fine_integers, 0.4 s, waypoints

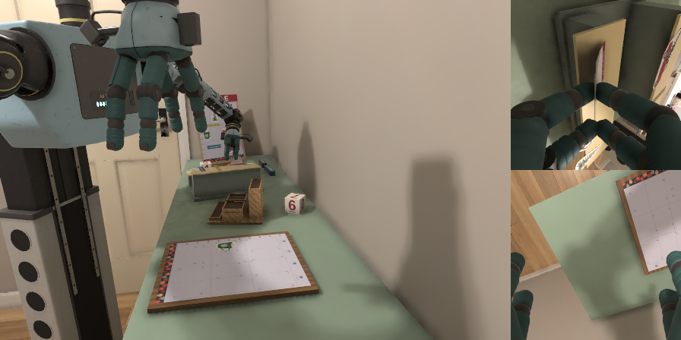R 400 -280 322, 0 0 -100, 0 100 0, 112, tips 19 -66 131, 19 66 131, -19 66 131, -19 -66 131. L 192 570 93, 16 -73 -66, 37 -57 73, 0, tips 19 5 130, 19 -6 131, -19 -4 131, -19 7 131. Base. Camera 597 -616 367, -24 94 -26, 97 24 -3
40040,-28020,32241,-8,-31395,16,11170,1856,-6585,13116,1857,6569,13122,-1857,6569,13122,-1857,-6569,13122,19177,57025,9284,22322,5201,-141,0,1856,543,13023,1857,-610,13054,-1857,-402,13077,-1857,683,13060,0,0,0

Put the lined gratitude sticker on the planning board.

40011,-28057,32263,-10,-31410,-5,11170,1856,-6583,13117,1857,6567,13123,-1857,6567,13123,-1857,-6567,13123,27798,45769,18004,23206,8408,6,0,1856,-359,12597,1857,835,12337,-1857,1200,12234,-1857,-836,12324,-19,8,2
